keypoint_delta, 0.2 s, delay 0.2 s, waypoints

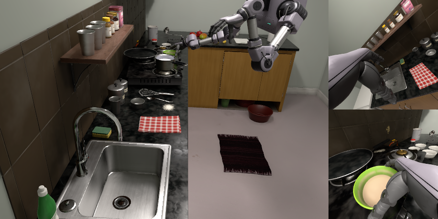R 82 759 2452, -60 75 -28, -42 0 91, 96, tips 14 -27 116, 27 116 117, 5 109 123, -15 98 123, -40 105 101. L 294 363 1452, -29 94 -17, 95 30 10, 96, tips 15 12 123, 26 -105 124, 5 -106 125, -16 -106 122, -40 -102 103. Base. Camera 1762, 1 47 88, 100 -2 0

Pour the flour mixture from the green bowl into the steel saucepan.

R500496500499500500501500500t498523509i499487505m500488501r501486501l500500500 L500500500499500500499500500 B500500500
